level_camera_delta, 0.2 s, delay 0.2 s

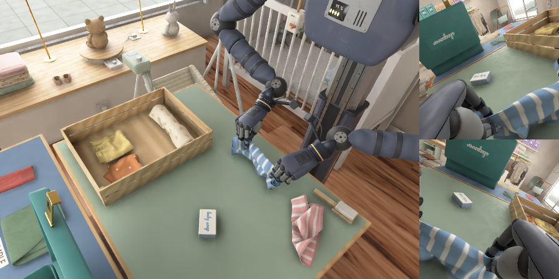R 153 735 675, -8 93 -36, -81 -28 -52, 0, tips 4 43 124, 17 50 125, 6 45 63, -10 43 56, -22 41 51. L 227 736 551, -36 93 8, 82 28 50, 0, tips 13 -37 125, 17 -51 126, 6 -45 63, -10 -43 56, -22 -42 51. Base. Camera 1604, 2 72 69, 100 -3 0

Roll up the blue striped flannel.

R516514511495500509500t512517495i503483493m500500500r500500500l500500500 L516514509495500509500t504481493i504517493m500500500r499500500l500500500 B500500500
